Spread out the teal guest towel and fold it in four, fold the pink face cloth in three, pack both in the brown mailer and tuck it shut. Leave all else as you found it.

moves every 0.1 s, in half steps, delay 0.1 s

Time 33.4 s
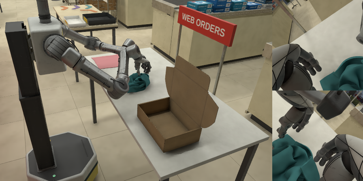C532 R518700639500600500575500566049t513518634i525583635m506583636r489584631e478677540 L515709675497600498415497447049t513482634i525417636m506417635r489415631e414669700

R511542509 L511544509
R511552511 L516556512e503508487
R510550510 L513554510
R504538505501502498500 L506542505
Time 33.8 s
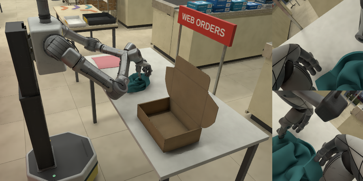C532 R521710641500600500575501566049t513518634i525583635m506583636r489584631e475680542 L518719677496600498415496447049t513482634i525417636m506417635r489415631e415671697

R500524500 L500526500
R498512499 L497514500
R498506499
hold
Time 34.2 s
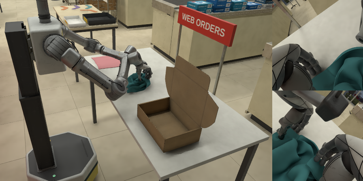C532 R521714641500600500576500565049t513518634i525583635m506583636r489584631e474681542 L518722677498600498415497447050t513482634i525417635m506416635r489415631e414672696

hold
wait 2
Rt500502500i500499500m500497499r500498500 L497506500t500498500i500501500m500501500r500502500
Rt501505500i500496500m500494499r500495500 Lt501495500i500505500m500505500r500505500
Lr500505500
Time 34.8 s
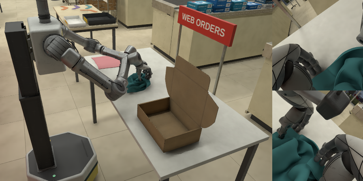C532 R521714641500600500576500565045t514520634i525582635m506581635r489582631e474681542 L519722677498600498415497447048t513482634i525418635m506418635r489418631e414672696

Rt501504500i500496500m500496500r500495500 Lm500505500r500505500
Rt501503500i500496500m500496500r500495500 Lt501496500i500505500m500504500r500505500
Rt500503500i500496500m500496500r500495500 Lt501496500i500505500m500504500r500505500
Rt500503500i500496500m500496500r500495500 Li500505500m500504500r500505500
